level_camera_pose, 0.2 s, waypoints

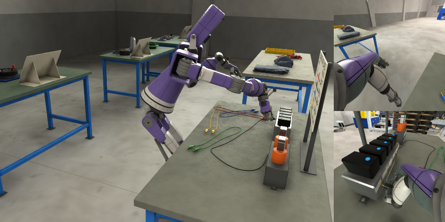R 699 700 1752, 46 88 -8, -36 10 -93, 3, tips 19 34 105, 18 58 107, 6 45 62, -10 43 56. L 567 559 2263, 31 86 -40, -80 0 -61, 96, tips 15 12 123, 21 -106 124, 4 -106 125, -13 -107 122. Base. Camera 739, 1 35 94, 100 -3 0
R675675688546588492464510407003t500500500i500500500m500500500r500500500 L642640816531586460420500439096t500500500i500500500m500500500r500500500 B500500500

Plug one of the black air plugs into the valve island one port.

R677675687546589491461511409000t503516492i504484490
